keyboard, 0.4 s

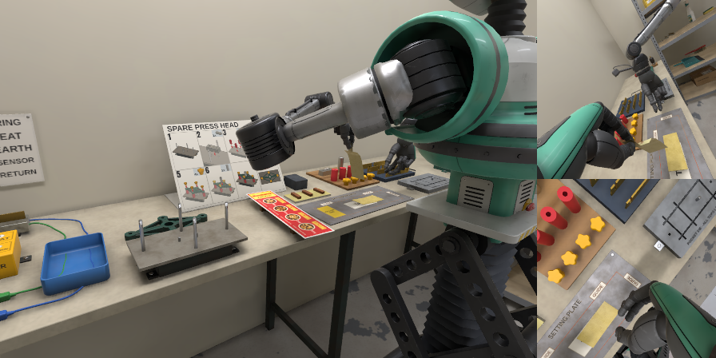R 451 307 1122, -63 65 -43, 53 76 37, 14, tips 15 32 124, 24 61 125, 6 61 126, -10 40 66, -21 40 59. L 273 202 1023, 30 93 23, -56 36 -74, 0, tips 15 -41 124, 18 -51 125, 6 -45 62, -10 -43 56, -22 -42 51. Base. Camera 424, 1 31 95, 100 -3 0

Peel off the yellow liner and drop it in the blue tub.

L> a81 r35 s19 q2
